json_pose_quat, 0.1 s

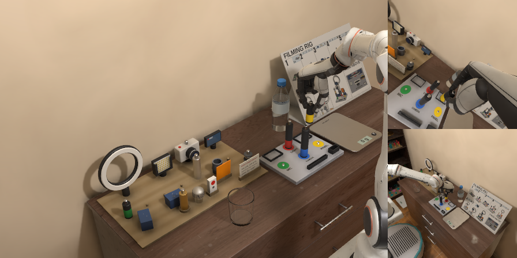R 572 -316 990, 0 0 -100, 100 6 0, 8, tips 22 45 176, 22 86 178, 10 64 89, -14 60 79, -31 60 72. Base. Camera -320 829 1862, 67 -49 -55, -62 -78 -7
{"arm": {"position": [0.572, -0.316, 0.990], "rotation": [0.001, -0.685, -0.729, -0.001], "gripper": 0.008, "thumb": [0.022, 0.045, 0.176], "index": [0.022, 0.086, 0.178], "middle": [0.010, 0.064, 0.089], "ring": [-0.014, 0.060, 0.079], "little": [-0.031, 0.060, 0.072]}, "base": [0.000, 0.000, 0.000]}

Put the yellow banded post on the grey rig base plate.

{"arm": {"position": [0.560, -0.345, 0.945], "rotation": [0.001, -0.697, -0.717, -0.001], "gripper": 0.000, "thumb": [0.024, 0.065, 0.170], "index": [0.025, 0.066, 0.172], "ring": [-0.014, 0.061, 0.079]}}
